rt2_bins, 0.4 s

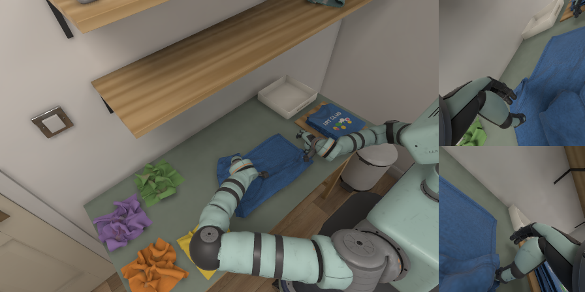R 483 -177 816, 28 -13 -95, 87 -39 31, 65, tips 13 0 104, 18 78 105, 4 78 105. L 531 162 882, 8 -4 -100, -90 43 -9, 30, tips 13 -18 104, 18 -61 105, 3 -61 105. Base. Camera 127 509 1720, 52 -35 -78, -63 -78 -7

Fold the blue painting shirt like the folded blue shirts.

0 148 122 130 131 132 133 49 128 128 128 128 128 128 128 128 128 128 128 128 128 128 128 159 128 128 128 128 128 128 128 128 128 128 128 128
